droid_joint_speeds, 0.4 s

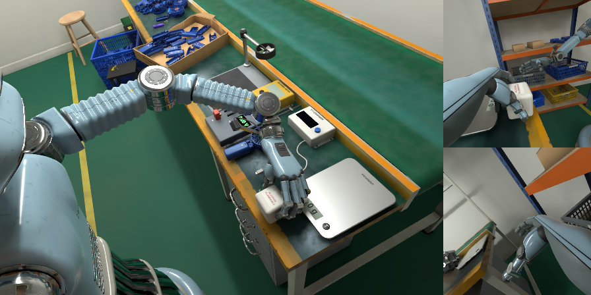R joints -30 60 1 114 57 18 78, 433 -349 7, 49 85 -22, 86 -50 -4, 108, tips 16 23 126, 25 155 127, 7 155 127, -11 156 122, -28 156 103. L joints 91 39 -88 59 -21 66 118, 547 -57 58, -50 -10 -86, -5 99 -9, 69, tips 16 -46 128, 24 -132 128, 6 -132 128, -11 -133 122, -28 -130 106. Torso joints 250. Camera 381 -378 689, 16 65 -74, 89 -41 -18

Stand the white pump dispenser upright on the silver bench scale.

[0.00, 0.00, 0.00, 0.00, 0.00, 0.00, 0.00, 0.00, 0.000, 0.000, 0.000, 0.000, 0.000, 0.000, 0.000, 0.000, 0.000, 0.000, 0.000, 0.000, 0.000, 0.000, 0.000, 0.18, 0.20, 0.03, 0.40, -0.26, -0.48, -0.16, 0.50, 0.000, 0.000, 0.000, 0.000, 0.000, 0.000, 0.000, 0.000, 0.000, 0.000, 0.000, 0.000, 0.000, 0.000, 0.000, 0.000]
